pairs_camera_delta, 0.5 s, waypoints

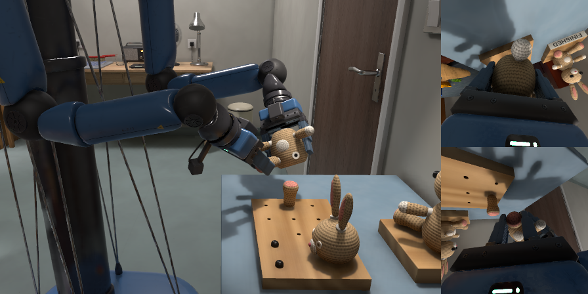R 87 37 769, 59 49 64, -57 -30 76, 30. L 158 16 821, 13 91 -40, 86 -30 -41, 79. Base. Camera 1188, 0 -94 -34

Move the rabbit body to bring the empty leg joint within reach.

R: position x=-4 y=-4 z=-5 rotation rx=+0.0 ry=+0.5 rz=+0.1 grip=+12 | L: position x=+0 y=+0 z=+0 rotation rx=+0.1 ry=-0.4 rz=-0.2 grip=-10 | base forward=+0 left=+0 turn_left=+0.0
